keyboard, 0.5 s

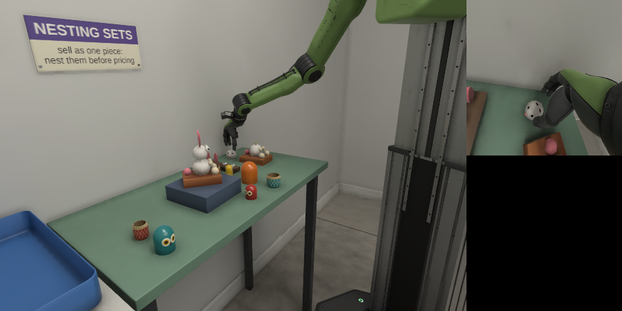R -24 314 1177, -1 100 4, -37 -4 93, 59, tips 15 10 125, 24 84 125, 6 85 125, -10 40 65. Base. Camera 376, -1 29 96, 100 5 0

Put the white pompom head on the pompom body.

> f34 k2 l1
